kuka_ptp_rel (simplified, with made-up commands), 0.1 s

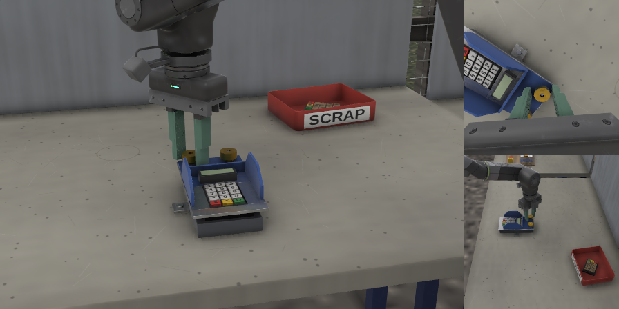R joints -14 42 70 0 68 89, 625 75 53, 0 0 -100, 97 26 0, 34. Torso joints 384. Base. Camera -78 519 390, 74 -55 -38, -60 -80 -1

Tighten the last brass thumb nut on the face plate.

PTP_REL {A1 0.01, A2 0.01, A3 -0.08, A4 -0.06, A5 0.09, A6 -11.91}
